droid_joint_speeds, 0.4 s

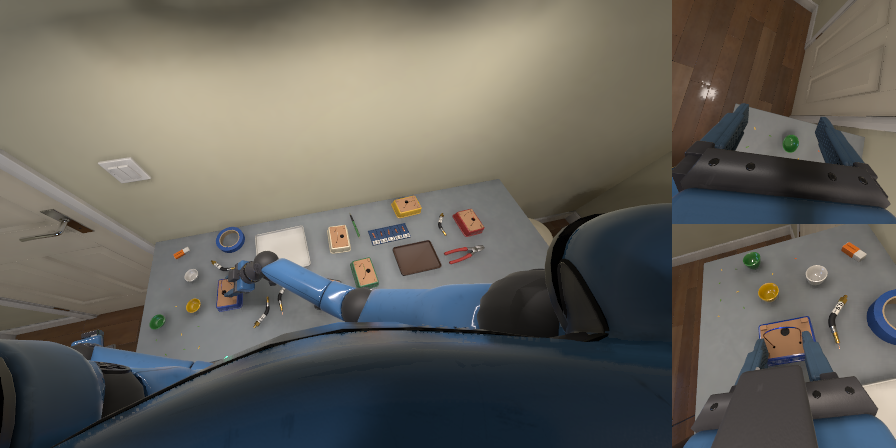R joints -50 20 60 39 -46 -57, 383 308 95, 2 74 -68, 100 -3 0, 50. L joints 70 -6 113 0 -72 -150, 230 629 174, 20 54 -82, 95 9 29, 94. Torso joints 801. Base. Head -11 60. Camera 95 -13 910, 49 -10 -87, -19 -98 0

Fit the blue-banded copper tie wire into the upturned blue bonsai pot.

[0.00, 0.02, -0.07, 0.03, 0.05, -0.05, 0.47, 0.00, 0.00, 0.00, 0.00, 0.00, 0.00, 0.00, 0.000, 0.000, 0.000, 0.000, 0.00, 0.00]
